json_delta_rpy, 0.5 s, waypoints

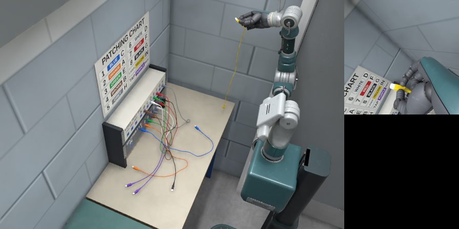R 341 -480 647, 82 48 -32, 41 -88 -26, 0, tips 18 35 106, 18 56 109, 6 45 63, -10 43 56, -22 42 51. Base. Camera 146 774 1345, 25 -65 -72, -92 -39 4

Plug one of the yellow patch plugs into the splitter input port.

{"arm": {"thumb": {"thumb_x": 0.4, "thumb_y": 6.8, "thumb_z": -3.1}, "index": {"index_x": 1.1, "index_y": -7.0, "index_z": -3.6}, "middle": {"middle_x": 0.0, "middle_y": -0.2, "middle_z": 0.4}, "ring": {"ring_x": -0.5, "ring_y": -0.2, "ring_z": 0.5}, "little": {"little_x": 0.7, "little_y": -0.8, "little_z": 0.7}}, "base": {"forward": 0.1, "left": 0.0, "turn_left": 0.0}}
